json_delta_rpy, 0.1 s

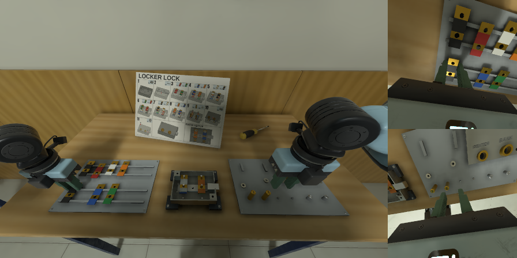R 383 -242 103, 0 0 -100, 1 -100 0, 29. L 413 399 25, 1 0 -100, -1 -100 0, 23. Base. Head 0 40. Camera 208 0 445, 77 0 -64, 0 -100 0

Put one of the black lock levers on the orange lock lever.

{"left": {"position": {"x": 0.0, "y": -2.0, "z": 10.9}, "rotation": {"roll": 0.2, "pitch": 0.2, "yaw": 0.0}, "grip": 0.15}}
